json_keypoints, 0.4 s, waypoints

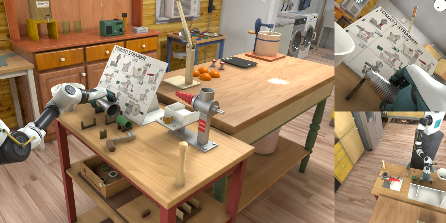R 577 -454 61, 42 -36 -84, 70 -46 54, 36, tips 17 20 124, 20 71 125, 3 71 125, -13 72 122, -28 70 109. Base. Camera -589 -836 620, 90 8 -43, 11 -99 4
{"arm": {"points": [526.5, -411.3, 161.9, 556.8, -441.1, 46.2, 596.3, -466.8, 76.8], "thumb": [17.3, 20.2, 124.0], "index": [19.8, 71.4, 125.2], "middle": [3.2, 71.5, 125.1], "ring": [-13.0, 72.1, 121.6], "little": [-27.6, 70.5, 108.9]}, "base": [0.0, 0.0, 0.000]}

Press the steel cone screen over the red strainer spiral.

{"arm": {"points": [526.9, -411.2, 195.0, 562.3, -444.5, 83.3, 591.4, -463.5, 105.9], "thumb": [19.8, 62.7, 107.0], "index": [20.0, 48.0, 118.0], "middle": [4.0, 59.1, 121.1], "ring": [-12.4, 66.8, 120.5], "little": [-27.0, 69.0, 108.6]}, "base": [0.0, 0.1, 0.000]}
